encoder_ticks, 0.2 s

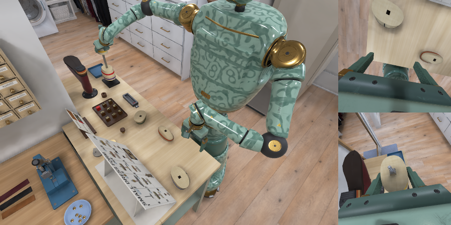R joints 49 89 -69 81 67 -80 -56, 326 -769 1084, 0 -71 -70, -100 0 0, 63. L joints 45 31 -75 116 85 -118 118, 327 102 960, 6 0 -100, 2 -100 0, 110. Torso joints 477. Base. Camera 745 415 1722, -44 -51 -74, -76 65 0
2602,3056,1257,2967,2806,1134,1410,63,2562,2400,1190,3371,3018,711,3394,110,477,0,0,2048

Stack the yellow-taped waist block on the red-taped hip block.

2588,3002,1195,2905,2755,1211,1438,53,2564,2399,1190,3371,3021,709,3396,110,476,0,0,2048
